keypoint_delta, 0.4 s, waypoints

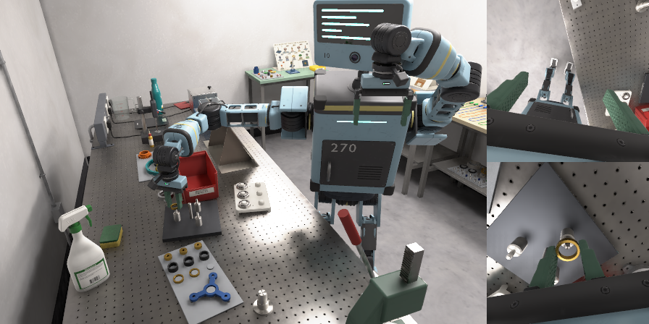R -298 743 1114, 0 100 2, -94 -1 34, 32. L 346 356 893, 0 100 0, -98 0 18, 110. Base. Camera 833, -2 46 89, 100 5 0

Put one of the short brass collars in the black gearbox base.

R501530501489500501507499495 L500500500 B500500500
